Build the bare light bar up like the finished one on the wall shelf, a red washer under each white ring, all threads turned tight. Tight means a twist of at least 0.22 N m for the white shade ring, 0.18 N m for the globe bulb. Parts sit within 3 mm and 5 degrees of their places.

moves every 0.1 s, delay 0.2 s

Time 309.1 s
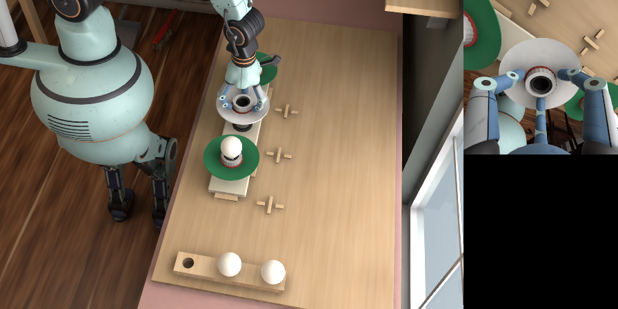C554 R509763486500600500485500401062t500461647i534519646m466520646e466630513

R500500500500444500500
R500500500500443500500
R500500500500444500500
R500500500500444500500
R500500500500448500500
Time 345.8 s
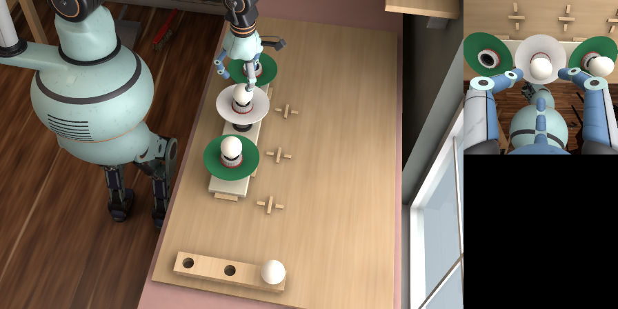C554 R509739486500600500436500423065t500459646i535520647m465521646e451620518

hold
R500500500500500499500 B498500500
B488500500
B472499500
B458498500
B451498500
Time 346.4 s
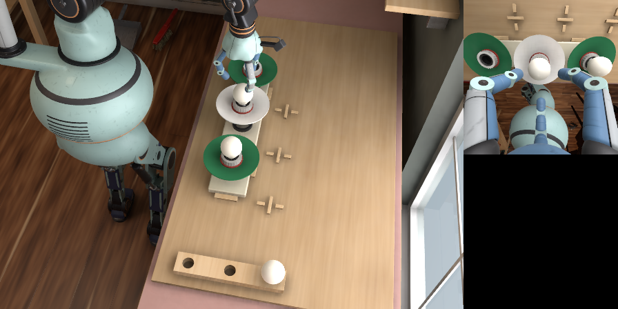C554 R508739484500600500436500423065t500459646i535520647m465521646e451620517

B454498501
B465499501
B483500500
hold
hold
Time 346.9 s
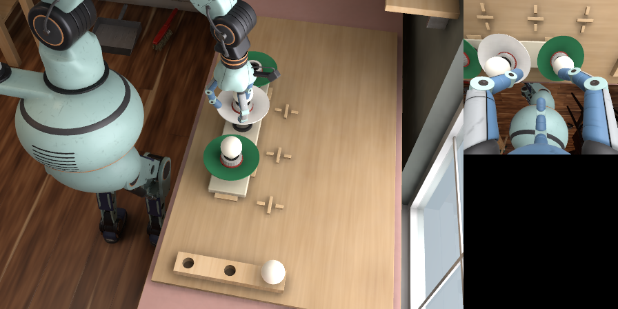C554 R504740461501600501436501423065t500459646i535520647m465521646e446620494

hold
hold
hold
hold
hold
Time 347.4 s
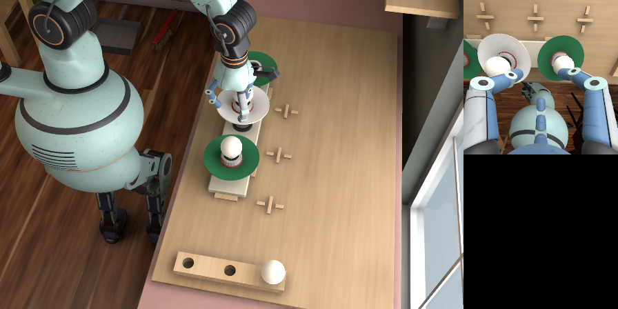C554 R504739462500600500436500423065t500459646i535520647m465521646e446620494

R501502494500495500500t500497500i503502500m497501500
R503504486500488500500
R506507475500480500500t500497501
R508510465500472500500
R511513455499464500500
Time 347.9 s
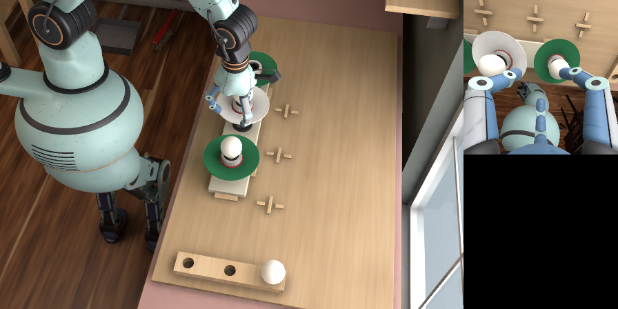C554 R505741458500600500446500416070t500457646i537521646m463521646e448620492

R512514450499459500500
R512515448499456500500
R513515447499455500500
R513515447499455500500
R512515446499455499500
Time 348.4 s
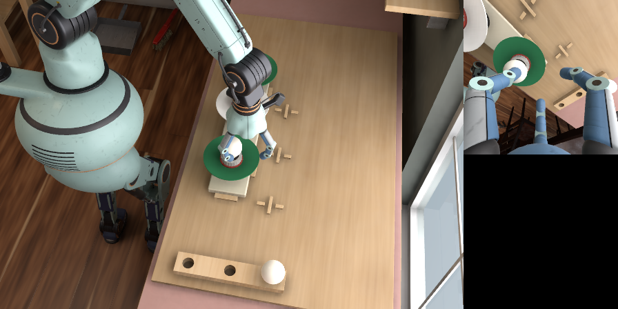C554 R511748432500600500515500401071t500456647i538522646m462522646e457629477

R512514448499456499500
R512514448499456500500
R513515448499457500500
R513516447499456500500
R513515447499456500500
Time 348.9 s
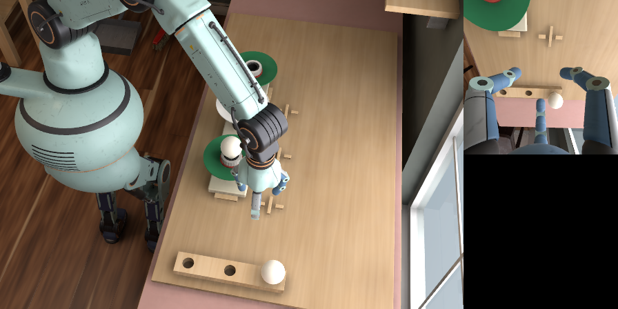C554 R517756404500600501583501445071t500456647i538522646m462522646e464645457

R512514450499458499500
R510512456499463499500
R509510465499469499500
R506507476499479500500
R504504486499488500500
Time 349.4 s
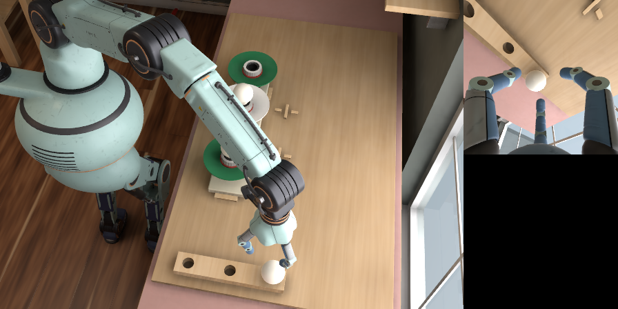C554 R523763377500600501599500517071t500456647i538522646m462522646e468671440

R502502493499494499500
R501500498
R501499500
hold
R500501500
